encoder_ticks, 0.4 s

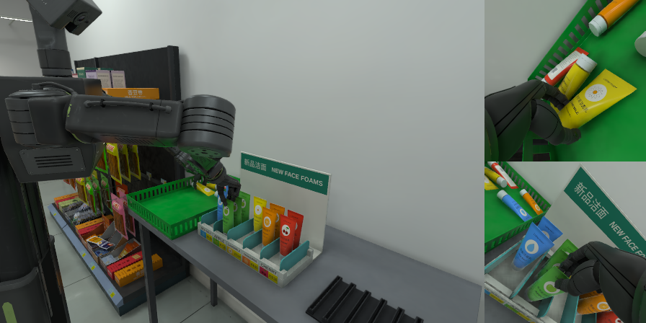R joints 91 31 -118 116 34 -52 85, 479 -26 159, 4 2 -100, 90 44 4, 4, tips 13 31 105, 20 48 105, 6 48 105, -9 36 47, -18 35 42. L joints 64 68 -107 90 27 -47 91, 475 467 26, -8 11 -99, -86 -51 1, 38, tips 13 -14 105, 20 -64 106, 5 -64 106, -9 -34 55, -18 -33 50. Torso joints 828. Base. Camera 253 -796 535, 32 90 -28, 94 -33 1
3086,2397,703,3363,2432,1451,3018,4,13,31,105,20,48,105,6,48,105,-9,36,47,-18,35,42,2775,2824,833,3074,2352,1512,3084,38,13,-14,105,20,-64,106,5,-64,106,-9,-34,55,-18,-33,50,828,0,0,2048

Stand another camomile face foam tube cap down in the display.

3084,2397,703,3361,2429,1451,3019,11,13,27,105,20,52,105,6,52,105,-9,35,47,-18,35,42,2775,2824,833,3074,2352,1512,3084,21,13,-22,103,20,-57,105,5,-57,105,-9,-34,55,-18,-33,49,828,0,0,2048
